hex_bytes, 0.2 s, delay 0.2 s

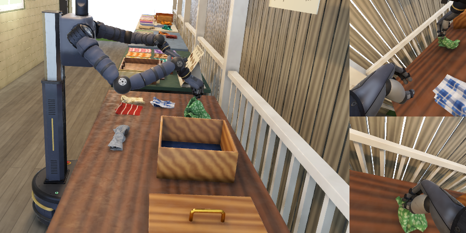R 163 547 1926, 9 95 30, 97 -1 -24, 0, tips 14 39 126, 23 50 126, 5 50 126, -10 43 56, -22 42 51. L 35 485 2269, 10 98 -19, -93 16 32, 21, tips 15 -29 124, 24 -65 126, 6 -65 125, -10 -40 66, -21 -39 59. Base. Camera 686, 3 33 94, 100 -8 0

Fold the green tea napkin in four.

8AA7A66C77DE928833FFF80080080080080080080080080080080080080080080084D7F27E28979176DFC7A800800800800800800800800800800800800800800800800800800
